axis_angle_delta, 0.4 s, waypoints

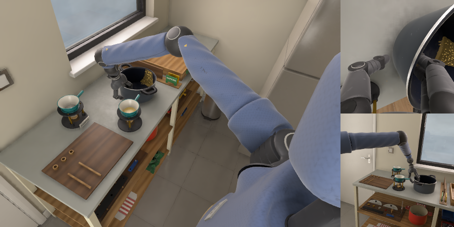R 969 -513 921, 2 -32 -95, -1 -95 32, 37, tips 0 -30 176, 15 29 178, -15 29 178. Base. Camera 178 181 1825, 36 -59 -72, -80 -59 8

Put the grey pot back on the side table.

position: -0.1 0.3 9.9; rotation: 0.96 -0.26 -0.12 0.4; gripper: 3.7; thumb: 0.0 0.0 0.0; index: 0.0 0.1 0.0; middle: 0.0 0.0 0.0
base: 0.0 0.0 0.0
